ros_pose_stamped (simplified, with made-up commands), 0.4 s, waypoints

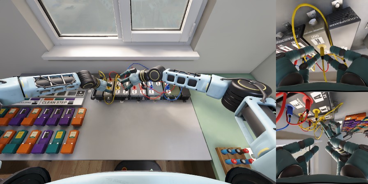R 553 90 188, 30 82 -50, -94 34 0, 33, tips 19 -24 109, 19 25 109, -19 17 131, -19 -17 131. L 577 209 87, 49 -16 -86, 34 94 2, 32, tips 19 24 109, 19 -24 109, -19 -10 132, -19 11 128. Base. Head 0 53. Camera 125 -1 638, 60 0 -80, 0 -100 0
right_pose: {position: {x: 0.5533, y: 0.0903, z: 0.1877}, orientation: {x: -0.495, y: 0.709, z: 0.288, w: 0.411}}
right_gripper: {position: 0.0325}
right_thumb: {thumb_x: 0.0186, thumb_y: -0.0242, thumb_z: 0.1091}
right_index: {index_x: 0.0186, index_y: 0.0246, index_z: 0.1093}
right_middle: {middle_x: -0.0186, middle_y: 0.0171, middle_z: 0.1312}
right_ring: {ring_x: -0.0186, ring_y: -0.0170, ring_z: 0.1312}
left_pose: {position: {x: 0.5768, y: 0.2093, z: 0.0872}, orientation: {x: 0.169, y: 0.949, z: -0.036, w: 0.265}}
left_gripper: {position: 0.0318}
left_thumb: {thumb_x: 0.0186, thumb_y: 0.0239, thumb_z: 0.1092}
left_index: {index_x: 0.0186, index_y: -0.0241, index_z: 0.1090}
left_middle: {middle_x: -0.0186, middle_y: -0.0100, middle_z: 0.1322}
left_ring: {ring_x: -0.0186, ring_y: 0.0112, ring_z: 0.1278}
base: {forward: 0.0000, left: 0.0000, turn_left: 0.000}
head: {pan: 0.000, tilt: 0.925}

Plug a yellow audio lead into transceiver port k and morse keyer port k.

right_pose: {position: {x: 0.5555, y: 0.0914, z: 0.1862}, orientation: {x: -0.495, y: 0.710, z: 0.288, w: 0.410}}
right_gripper: {position: 0.0317}
right_thumb: {thumb_x: 0.0186, thumb_y: -0.0242, thumb_z: 0.1093}
right_index: {index_x: 0.0186, index_y: 0.0238, index_z: 0.1093}
right_middle: {middle_x: -0.0186, middle_y: 0.0171, middle_z: 0.1313}
left_pose: {position: {x: 0.5778, y: 0.2126, z: 0.0699}, orientation: {x: 0.168, y: 0.951, z: -0.035, w: 0.258}}
left_gripper: {position: 0.0320}
left_thumb: {thumb_x: 0.0186, thumb_y: 0.0240, thumb_z: 0.1093}
left_index: {index_x: 0.0186, index_y: -0.0243, index_z: 0.1091}
left_middle: {middle_x: -0.0186, middle_y: -0.0016, middle_z: 0.1295}
left_ring: {ring_x: -0.0186, ring_y: 0.0030, ring_z: 0.1247}
